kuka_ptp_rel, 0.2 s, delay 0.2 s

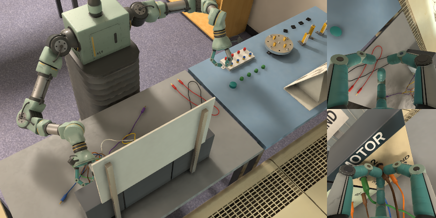R joints 33 47 -28 108 36 -76 -138, 645 -386 977, 87 -16 -46, -48 -36 -80, 7, tips 0 -7 129, 12 6 133, -13 5 133. L joints 62 81 -42 113 110 -94 -130, 491 448 1089, 55 -9 -83, 82 -12 56, 26, tips 0 21 133, 18 -10 133, -18 -11 133. Torso joints 380. Base. Camera 1301 -537 2317, -49 37 -79, 57 82 3

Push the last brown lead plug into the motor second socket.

R: PTP_REL {A1 0.68, A2 -0.43, A3 -0.37, A4 -0.94, A5 -0.10, A6 0.33, A7 -0.38}
R: GRIP(0.0)
R: SET_thumb({thumb_x 0.0, thumb_y -1.0, thumb_z 0.2})
R: SET_index({index_x 1.0, index_y 1.0, index_z 1.0})
L: PTP_REL {A1 0.02, A2 -0.05, A3 -0.01, A4 -0.02, A5 -0.01, A6 -0.05, A7 0.03}
L: GRIP(26.4)
